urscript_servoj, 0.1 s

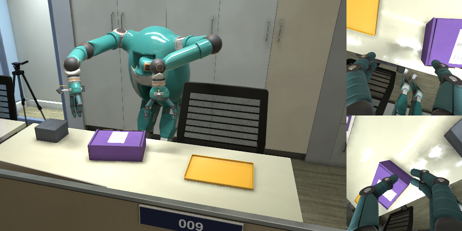R joints 100 24 -66 41 -93 69 -26, 689 0 173, 24 29 -93, -41 -83 -37, 26, tips 0 -22 145, 12 21 146, -12 21 147. L joints 105 79 -96 99 -87 74 -21, 518 357 176, 10 13 -99, 48 -88 -7, 120, tips 0 69 145, 12 -68 147, -12 -68 146. Torso joints 452. Base. Camera 1623 1037 762, -80 -44 -41, -49 87 2
servoj([1.7377, 0.4138, -1.1591, 0.7202, -1.6220, 1.2054, -0.4530]) # right
rq_move(202) # right
set_thumb([0.000, -0.022, 0.145]) # right
set_index([0.012, 0.021, 0.146]) # right
set_middle([-0.012, 0.021, 0.147]) # right
servoj([1.8356, 1.3867, -1.6780, 1.7215, -1.5270, 1.2891, -0.3604]) # left
rq_move(13) # left
set_thumb([0.000, 0.069, 0.145]) # left
set_index([0.012, -0.068, 0.147]) # left
set_middle([-0.012, -0.068, 0.146]) # left
set_torso([0.452])
set_base([0.000, 0.000, 0.0000])

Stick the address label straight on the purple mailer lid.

servoj([1.7365, 0.4167, -1.1601, 0.7289, -1.6234, 1.2052, -0.4465]) # right
set_index([0.012, 0.022, 0.146]) # right
servoj([1.8351, 1.3877, -1.6778, 1.7195, -1.5267, 1.2893, -0.3633]) # left
set_thumb([0.000, 0.068, 0.145]) # left
set_index([0.012, -0.068, 0.146]) # left
